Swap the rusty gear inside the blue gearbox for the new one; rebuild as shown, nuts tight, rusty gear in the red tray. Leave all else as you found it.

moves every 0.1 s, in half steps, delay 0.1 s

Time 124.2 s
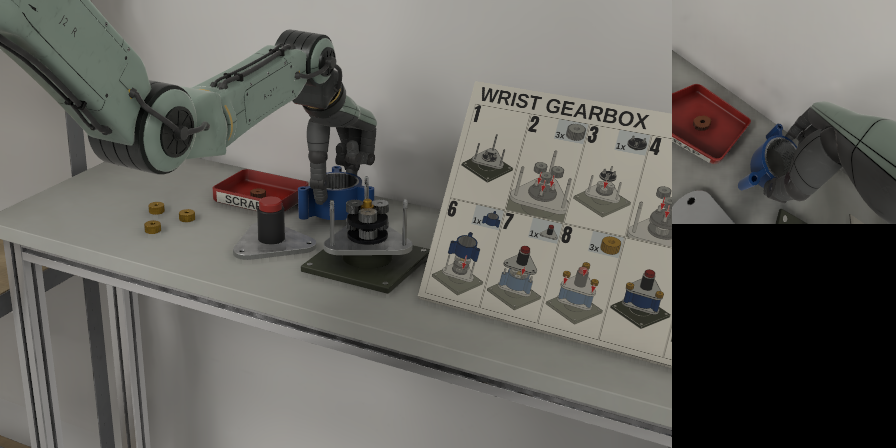C524 R497653651500600500550500587048t520510649i519602650m508553581r487549573e443601548

R508396476
R514410452m500500497r500501497
R520434426
R526452410m500501498r500501498
R528468402
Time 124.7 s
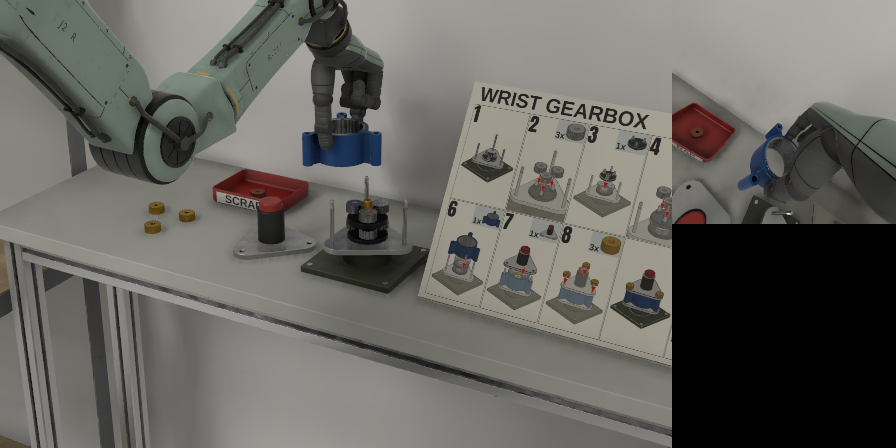C524 R502632636500600501550499587048t520510649i520602650m508553577r487550569e445605541

R528480399r499502499
R527494404
R524504414
R516516438
R510522464
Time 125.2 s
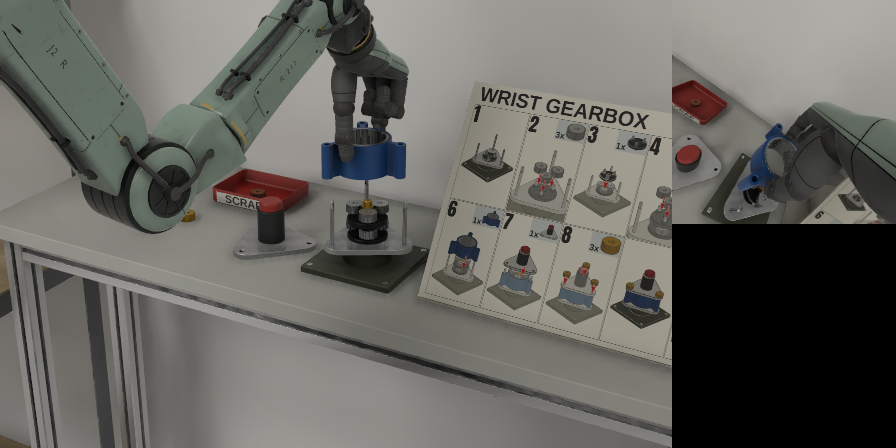C524 R508631613500600501549499587048t519510649i520602650m508554576r486552568e444612527

R504516485
hold
hold
hold
hold
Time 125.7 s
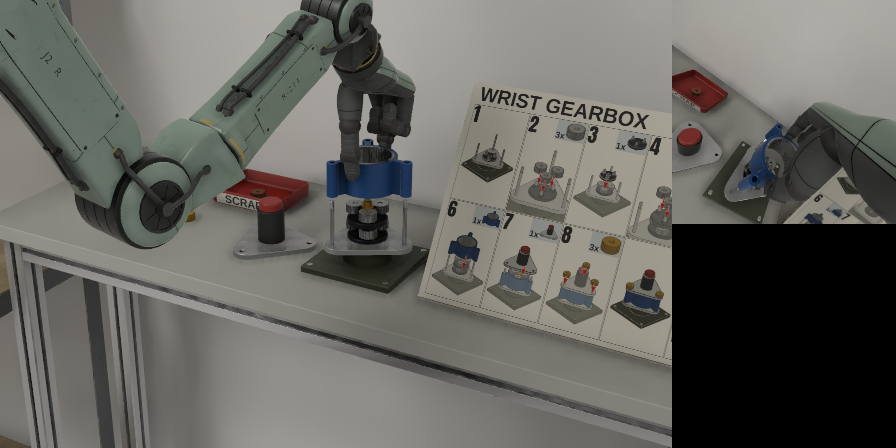C524 R509634611500600500549500587048t519510649i520602650m508554576r486552568e444613526

hold
R499498498500498500500
R498502497
R499506496502498499500
R501506497
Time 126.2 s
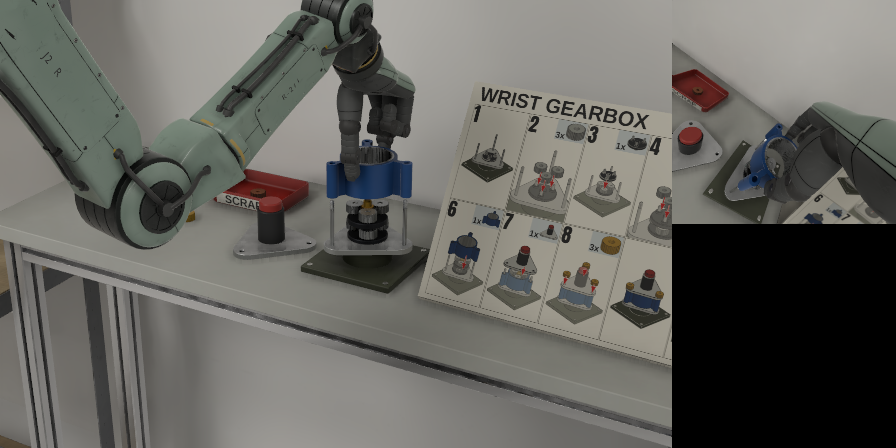C524 R509635610500600500548499588048t519510649i520602650m508554576r486552568e444613525

R500506500
R500508500
R500508500
R500508500
R499508498
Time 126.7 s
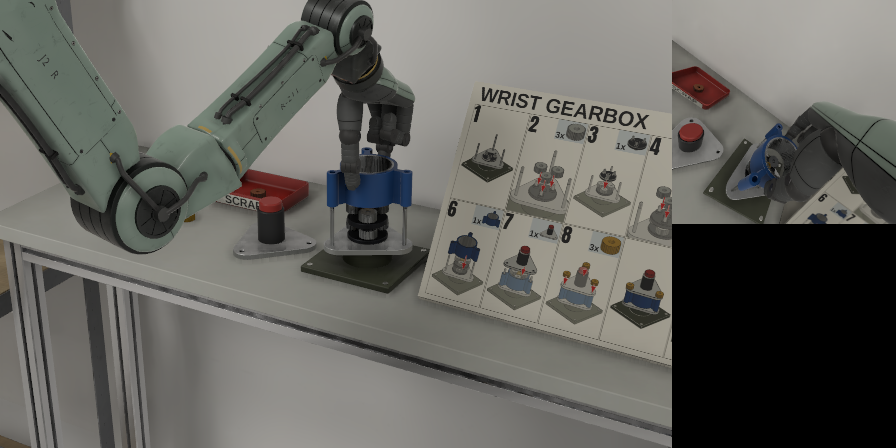C524 R509638610500600501548499588048t520510649i520602650m508554576r486552568e443614524

R499508498
R500508500t502524498
R500508500
R499508498
R499508498
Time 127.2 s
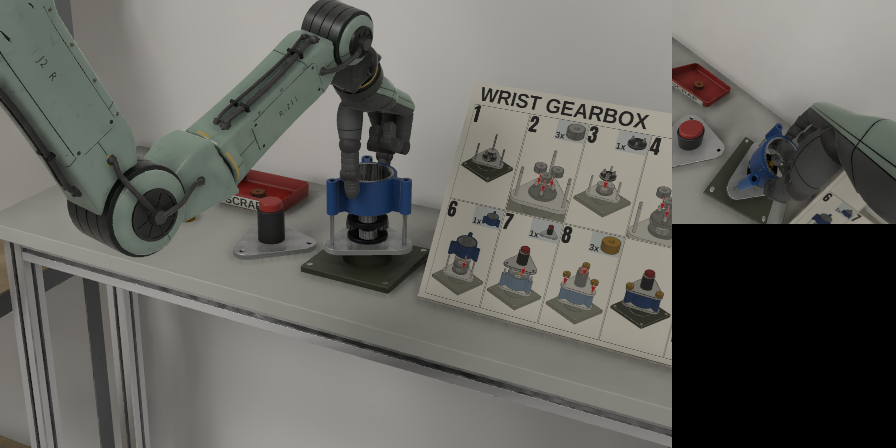C524 R509641610500600501548499588048t520510649i520602650m508554576r486552568e442614523

R500506500
R500506500
R500506500
R500508500
R500508500
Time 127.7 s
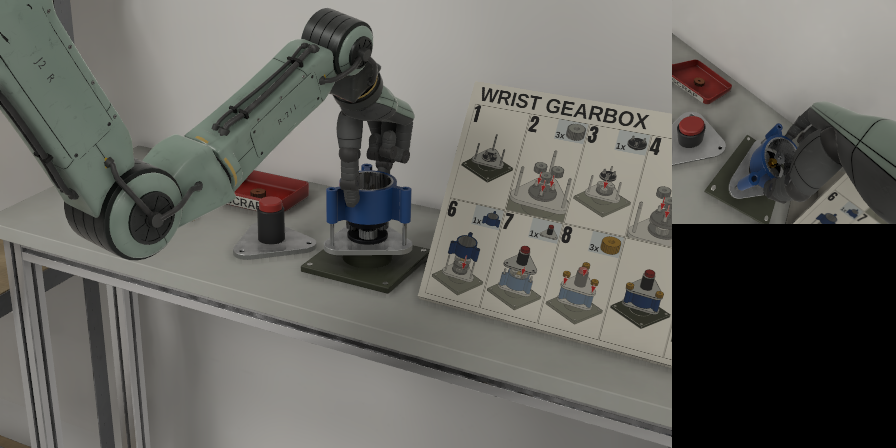C524 R509644610500600501548499588048t520510649i520602650m508554576r486552568e442615523

R499508498
R499506498
R499508498
R500508500
R500508500
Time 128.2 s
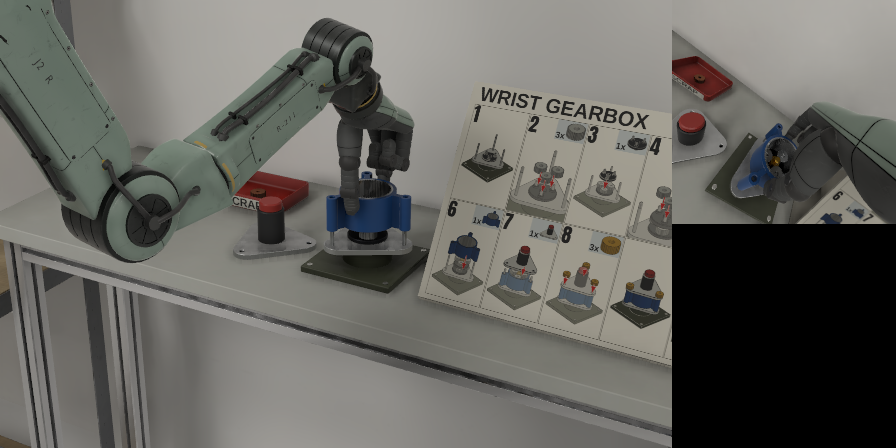C524 R509647610500600501548499588048t520510649i520602650m508554576r486552568e441615522

R500506500
R499508498
R499508498
R499508498
R500508500
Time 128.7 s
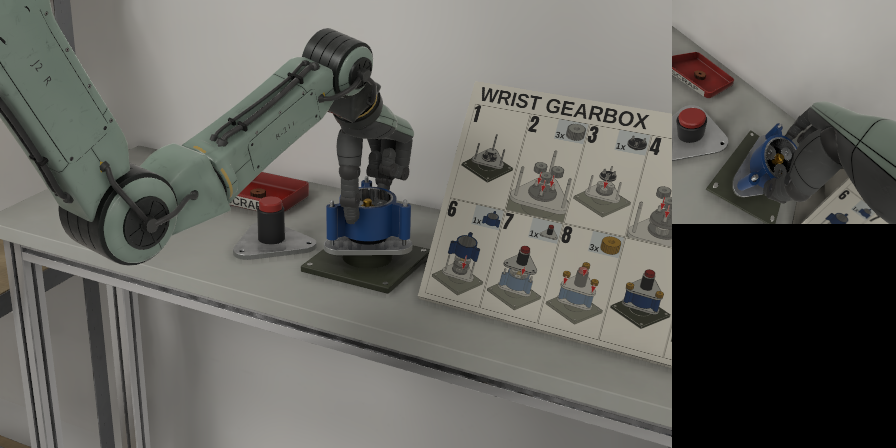C524 R509650610500600501548499588048t520510649i520602650m508554576r486552568e440616521

R500508500
R500506500
R500506500
hold
R499502498
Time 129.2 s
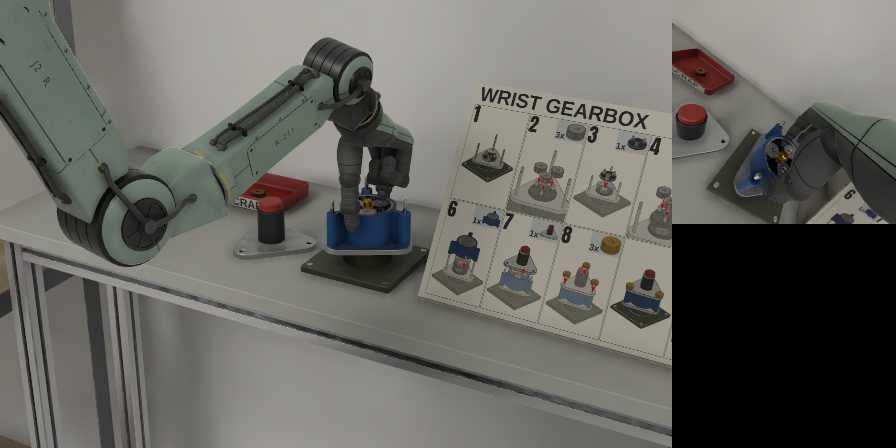C524 R509652610500600501548499588048t520510649i520602650m508554576r486552568e440616521

hold
hold
R500498500
hold
R500498500
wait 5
R500502500t501517499i501483499
R500504500t500505500i500495500
Rt500499500i500501500
hold
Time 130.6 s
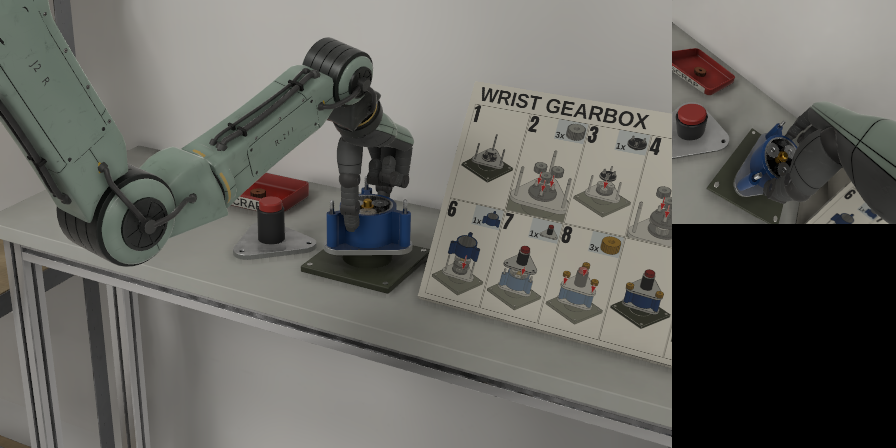C524 R509652610500600501548499588050t520509649i519603650m508554576r486552568e440616521

Rt500499500i500501500
R499498498
R499476498t500497500i500503500
R500454500t500493500i500507500m500499504r500498504
R500440500t499492500i500510500m500500507r500499506
